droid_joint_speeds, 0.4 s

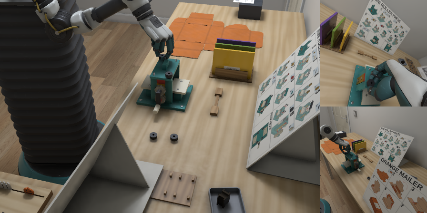R joints 19 0 100 -20 -88 31, 508 -291 136, -1 1 -100, 81 -59 -1, 14, tips 14 31 124, 24 61 126, 5 58 125, -10 42 57, -22 41 51. Torso joints 428. Base. Camera 523 -1340 720, -2 79 -61, 100 1 -1

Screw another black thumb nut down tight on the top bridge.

[0.49, -0.21, -0.92, -0.85, -0.69, 1.91, 1.00, 0.000, 0.000, 0.000, 0.000, 0.000, 0.000, 0.002, 0.002, 0.003, 0.000, 0.003, -0.003, 0.000, 0.000, 0.000, 0.000, 0.000, 0.000, 0.000]
